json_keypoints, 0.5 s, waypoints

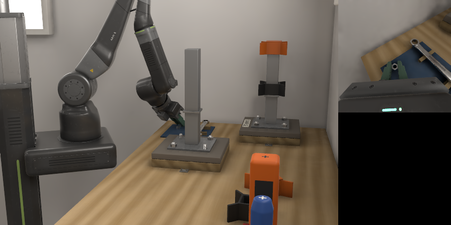R 443 34 20, 62 36 -69, 50 -87 0, 16. Camera -21 -1540 438, 25 94 -23, 97 -26 -1
{"arm": {"points": [368.3, -9.1, 103.0, 433.9, 50.0, 19.8, 452.0, 18.7, 19.7]}}

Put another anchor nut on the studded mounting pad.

{"arm": {"points": [367.3, -11.1, 117.7, 437.0, 41.0, 34.5, 447.0, 23.6, 34.4]}}
